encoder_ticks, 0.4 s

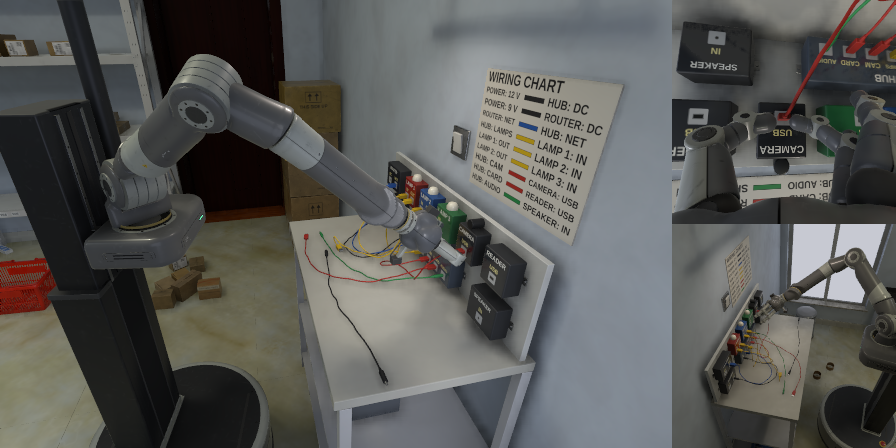R joints 41 51 40 96 -41 -5 -86, 838 -60 180, 76 24 -60, -27 96 3, 15, tips 0 -22 158, 30 94 176, 0 17 161, -30 101 174. Torso joints 781. Camera 507 -860 671, 4 89 -45, 100 -4 -1
2519,2631,2504,3144,1583,1987,1067,15,0,-22,158,30,94,176,0,17,161,-30,101,174,781

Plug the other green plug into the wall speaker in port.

2555,2610,2582,3121,1542,2183,1027,24,0,-25,158,30,119,161,0,23,160,-30,119,162,781
